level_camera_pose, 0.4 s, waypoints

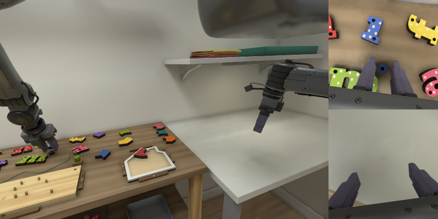R 384 266 607, -17 98 11, 57 0 82, 94. L -502 333 600, -10 89 44, 98 0 22, 31. Base. Camera 365, -1 29 96, 100 4 0
R596567402483598511557500582094 L375583400490589544598500522031 B500500500

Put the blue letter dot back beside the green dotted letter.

L375586400490589544598500522031
